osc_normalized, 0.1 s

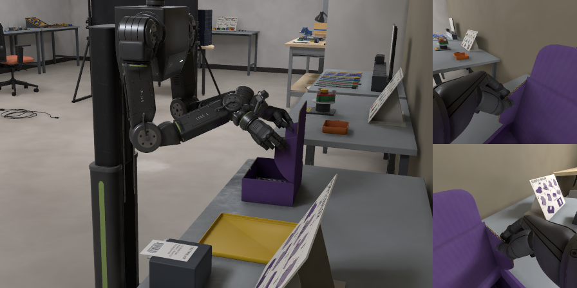R 510 -123 1017, 69 26 -67, 40 -91 5, 0, tips 16 34 104, 20 45 105, 5 43 104, -9 36 47, -18 35 43. L 511 115 1016, 69 -27 -67, -41 -91 -6, 0, tips 16 -34 104, 21 -46 107, 5 -42 104, -9 -36 47, -18 -35 43. Base. Camera 672 -1698 1458, -22 94 -27, 97 24 2

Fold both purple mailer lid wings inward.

[-0.049, 0.003, -0.022, 0.000, 0.000, 0.000, 1.00, 0.000, 0.000, 0.000, 0.000, 0.000, 0.000, 0.000, 0.000, 0.000, 0.000, 0.000, 0.000, 0.000, 0.000, 0.000, -0.048, 0.000, -0.027, -0.003, -0.025, -0.005, 1.00, 0.000, 0.000, 0.000, 0.000, 0.000, 0.000, 0.000, 0.000, 0.000, 0.000, 0.000, 0.000, 0.000, 0.000, 0.000, 0.000, 0.000, 0.000]
